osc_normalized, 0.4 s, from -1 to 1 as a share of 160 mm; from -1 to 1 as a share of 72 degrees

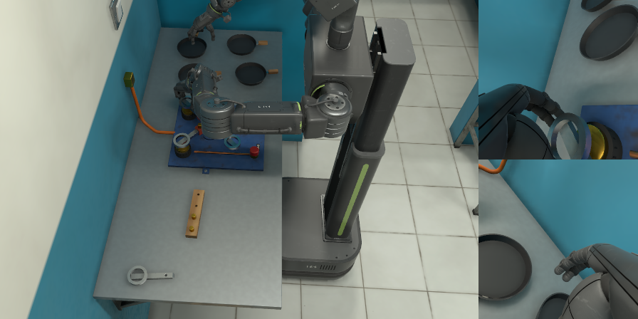R 502 -394 117, 0 0 -100, 97 26 0, 68, tips 13 -1 105, 20 80 105, 5 80 105, -8 34 55, -18 33 50. L 532 -95 78, 9 12 -99, -72 70 1, 50, tips 11 -8 104, 21 -70 105, 5 -70 105, -9 -36 47, -18 -35 42. Base. Camera 277 1040 1279, 3 -59 -81, -100 -6 0

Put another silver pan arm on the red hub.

[0.001, -0.002, -0.001, 0.000, 0.000, 0.000, -0.68, 0.000, 0.000, 0.000, 0.000, 0.000, 0.000, 0.000, 0.000, 0.000, 0.000, 0.000, 0.000, 0.000, 0.000, 0.000, 0.130, 0.206, -0.002, 0.005, 0.000, 0.240, 0.13, 0.000, 0.000, 0.000, 0.000, 0.000, 0.000, 0.000, 0.000, 0.000, 0.000, 0.000, 0.000, 0.000, 0.000, 0.000, 0.000, 0.000, 0.000]
